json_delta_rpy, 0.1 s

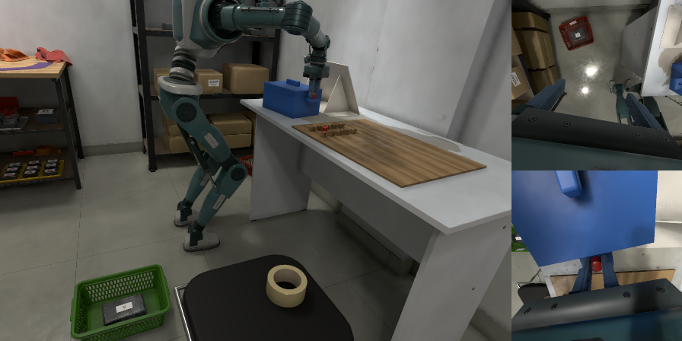R 428 -324 857, 0 1 -100, 98 21 1, 18. L 483 351 1108, 1 0 -100, -26 -97 0, 110. Base. Camera -376 -1453 1119, 40 81 -43, 91 -41 7

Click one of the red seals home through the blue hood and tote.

{"right": {"position": {"x": -0.1, "y": 0.0, "z": -0.5}, "grip": 0.08}}
